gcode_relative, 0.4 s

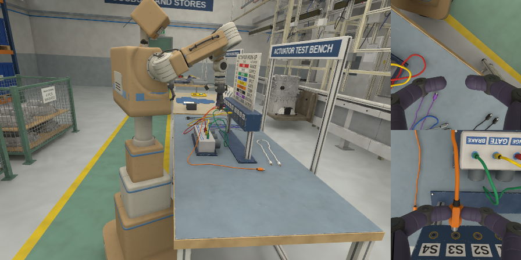R 392 -170 287, 8 -3 -100, 41 91 0, 9, tips 0 -13 129, 0 12 130. L 303 361 239, 0 0 -100, -29 96 0, 22, tips 0 19 130, 0 -19 131. Base. Camera -317 -1133 550, 48 82 -32, 87 -49 5

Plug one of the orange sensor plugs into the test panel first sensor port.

T1 G91 G1 X-1.9 Y-4.4 Z-0.1 A0.2 B-0.1 C0.0 S0.0
T2 G91 G1 X-1.7 Y-4.3 Z1.9 A0.2 B-0.1 C0.0 S21.8
M100 (base) 8.3 16.5 0.1
